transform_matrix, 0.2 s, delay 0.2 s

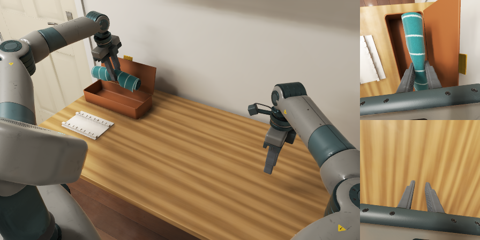R 692 2 102, 0 0 -100, 95 32 0, 29. L 580 749 146, 20 7 -98, 91 35 21, 27. Base. Camera 74 -306 778, 50 61 -61, 77 -64 -1
right matrix: -0.318 0.948 -0.001 0.692 0.948 0.318 0.001 0.002 0.001 0.000 -1.000 0.102; gripper: 0.029
left matrix: -0.358 0.913 0.196 0.580 0.934 0.350 0.071 0.749 -0.004 0.208 -0.978 0.146; gripper: 0.027
base: 0.000 0.000 0.000

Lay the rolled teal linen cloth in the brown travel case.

right matrix: -0.318 0.948 -0.001 0.692 0.948 0.318 0.001 0.002 0.002 -0.001 -1.000 0.102
left matrix: -0.358 0.913 0.196 0.589 0.934 0.350 0.071 0.751 -0.004 0.209 -0.978 0.090; gripper: 0.017
